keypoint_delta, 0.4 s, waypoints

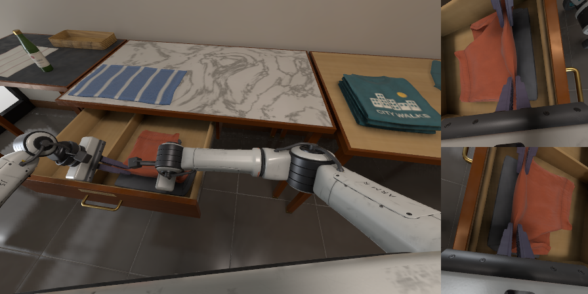R -194 551 302, -31 89 33, 11 -31 95, 10. L -351 551 321, 38 89 24, -11 31 -95, 7. Base. Head -5 52. Camera 635, 0 79 62, 100 0 0

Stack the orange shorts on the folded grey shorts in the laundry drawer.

R500511491502501495501506487 L501512492500500495499504487 B500500500 E500500
